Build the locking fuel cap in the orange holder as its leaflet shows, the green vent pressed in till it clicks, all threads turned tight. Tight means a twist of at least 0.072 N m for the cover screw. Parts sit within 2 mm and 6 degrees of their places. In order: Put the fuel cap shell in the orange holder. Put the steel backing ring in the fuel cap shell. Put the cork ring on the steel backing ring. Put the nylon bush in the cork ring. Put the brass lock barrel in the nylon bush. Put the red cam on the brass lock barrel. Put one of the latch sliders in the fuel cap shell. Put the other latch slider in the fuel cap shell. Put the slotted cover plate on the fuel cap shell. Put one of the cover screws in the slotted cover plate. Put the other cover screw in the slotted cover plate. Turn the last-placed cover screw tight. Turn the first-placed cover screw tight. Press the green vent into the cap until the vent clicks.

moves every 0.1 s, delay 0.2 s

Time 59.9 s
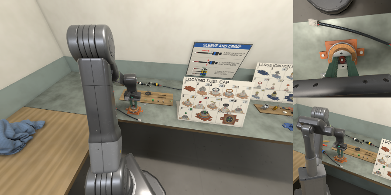C541 R473649394500600500401500516019e460523332

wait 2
R500494499
R501490501501499500500
R510489510501495500500
R520491522500490500497
R528495532499486500500
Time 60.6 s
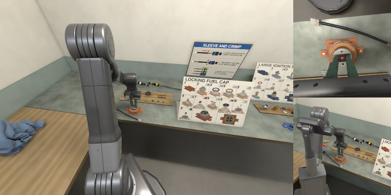C541 R476646397500600500401500511019e461522331

R532499537500483500500
R531502536501482500500
R528503531501483500500
R521506524500485499500
R515510517500488499500
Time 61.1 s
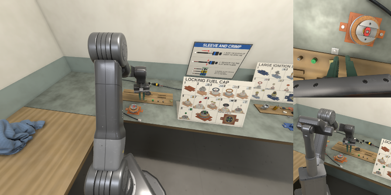C541 R492646415499600500402499480016e469531343

R508510509501493500500
R504509503
R501504500
hold
hold
